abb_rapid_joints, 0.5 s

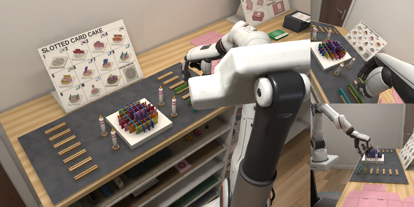R joints 37 12 101 29 68 -108, 593 -205 144, 9 6 -99, 87 48 11, 17, tips 21 48 176, 34 85 178, 8 85 178, -14 57 94, -31 56 85. Torso joints 440. Base. Camera -227 401 914, 67 -34 -66, -49 -87 -4
MoveAbsJ [36.9,11.7,100.5,29.1,68.3,-107.6], vmax, fine, tool0;
g_MoveTo 16.6;
Set_thumb [21.1,47.5,176.4];
Set_index [33.7,85.4,177.5];
Set_middle [8.5,85.5,178.1];
Set_ring [-13.9,57.0,93.9];
Set_little [-30.5,55.7,84.6];
Set_torso [440.0];
Set_base [0.0,0.0,0.0];

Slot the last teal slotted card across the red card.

MoveAbsJ [43.4,12.6,106.6,37.7,51.1,-98.8], vmax, fine, tool0;
g_MoveTo 16.8;
Set_thumb [21.0,47.4,176.4];
Set_index [33.7,85.7,177.5];
Set_middle [8.3,85.6,178.1];
Set_little [-30.3,55.7,84.8];
Set_base [0.1,0.3,0.0];
